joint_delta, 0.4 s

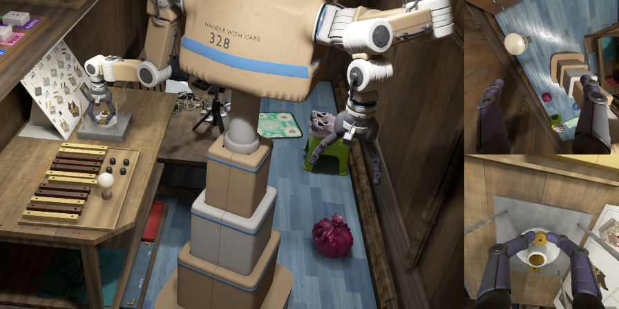R joints -1 5 98 78 -5 -84 -32, -14 -595 65, 1 0 -100, 48 -88 0, 15, tips 0 -18 144, 0 14 144. L joints 129 45 -125 92 -84 26 -140, 401 394 467, 0 0 -100, 0 -100 0, 126, tips 0 75 146, 0 -74 147. Torso joints 734. Base. Camera 1339 476 1113, -77 -29 -57, -40 91 7

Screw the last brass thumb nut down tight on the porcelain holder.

R490503518496442506432505t500498500i500503500 L500499500499500500499500 B500500500
